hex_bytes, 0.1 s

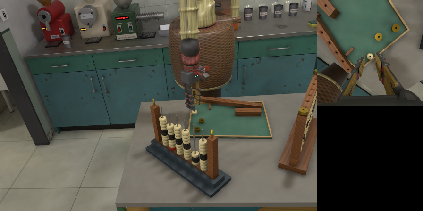R 75 713 1091, 1 100 1, -76 1 -65, 35. Base. Camera 781, -7 54 84, 99 12 0

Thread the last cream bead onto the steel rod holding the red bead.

7FF80182F8007FE7F2BD1800800800
